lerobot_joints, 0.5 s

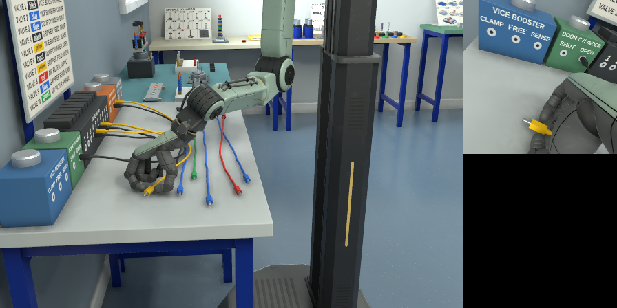R joints -55 -1 96 -34 -74 84, 437 334 850, 9 24 -97, 94 -35 0, 11, tips 22 35 128, 23 78 131, 8 53 90, -14 48 80. Torso joints 768. Base. Camera 275 1443 1357, -3 -94 -35, -100 4 -1
{"j1.pos": -54.9, "j2.pos": -1.1, "j3.pos": 96.0, "j4.pos": -33.7, "j5.pos": -73.6, "j6.pos": 83.9, "grip.pos": 10, "thumb_x.pos": 22.0, "thumb_y.pos": 34.9, "thumb_z.pos": 128.4, "index_x.pos": 23.4, "index_y.pos": 77.6, "index_z.pos": 130.5, "middle_x.pos": 7.8, "middle_y.pos": 52.6, "middle_z.pos": 89.5, "ring_x.pos": -13.6, "ring_y.pos": 48.2, "ring_z.pos": 79.7, "t1.pos": 768.3, "forward.pos": 0.0, "left.pos": 0.0, "turn_left.pos": 0.0}

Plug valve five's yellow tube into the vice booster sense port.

{"j1.pos": -54.9, "j2.pos": -1.1, "j3.pos": 96.0, "j4.pos": -33.7, "j5.pos": -73.6, "j6.pos": 83.9, "grip.pos": 2, "thumb_x.pos": 22.0, "thumb_y.pos": 39.9, "thumb_z.pos": 128.4, "index_x.pos": 24.7, "index_y.pos": 68.7, "index_z.pos": 130.7, "middle_x.pos": 7.5, "middle_y.pos": 52.1, "middle_z.pos": 89.1, "ring_x.pos": -13.6, "ring_y.pos": 48.3, "ring_z.pos": 79.3, "t1.pos": 768.3, "forward.pos": 0.0, "left.pos": 0.0, "turn_left.pos": 0.0}
